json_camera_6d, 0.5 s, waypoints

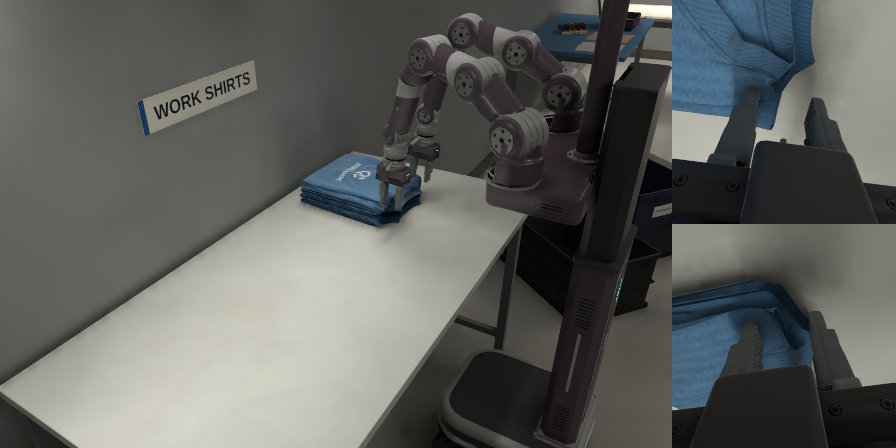R 283 -163 1891, -3 84 55, 82 34 -47, 42. L 170 -69 1736, -2 85 53, 82 32 -47, 42. Base. Camera 904, -4 -86 -50
{"right": {"position": [0.283, -0.163, 1.891], "rotation": [0.577, -0.432, 0.693, 0.816, 0.336, -0.470], "gripper": 0.042}, "left": {"position": [0.170, -0.069, 1.736], "rotation": [0.567, -0.429, 0.703, 0.823, 0.319, -0.469], "gripper": 0.042}, "base": [0.000, 0.000, 0.000]}

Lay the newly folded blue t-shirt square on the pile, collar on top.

{"right": {"position": [0.298, -0.157, 1.882], "rotation": [0.577, -0.430, 0.694, 0.816, 0.302, -0.492], "gripper": 0.042}, "left": {"position": [0.184, -0.063, 1.727], "rotation": [0.568, -0.430, 0.702, 0.823, 0.290, -0.488], "gripper": 0.042}, "base": [0.000, 0.000, 0.000]}
